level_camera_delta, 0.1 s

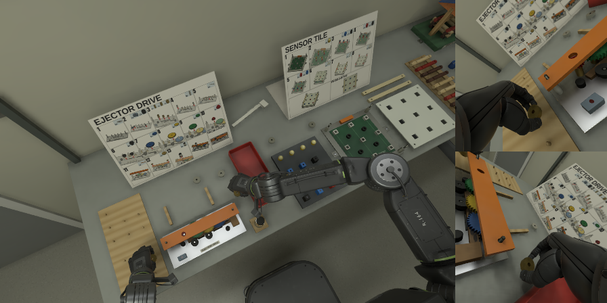R 34 896 245, 0 100 0, -88 0 47, 12, tips 12 23 104, 13 56 105, 6 38 52, -8 35 47, -18 35 43. L -240 893 27, 1 100 0, 44 0 -90, 19, tips 12 -24 104, 20 -57 105, 5 -55 105, -9 -36 47, -18 -35 42. Base. Camera 940, 0 91 41, 100 0 0

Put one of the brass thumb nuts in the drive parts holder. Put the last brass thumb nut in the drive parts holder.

R501529500500500500488t502518495i502484495m500500500r500499501l500500500 L500527499500500500485t502484495i499509497m500507497r500500500l501501501 B500500500
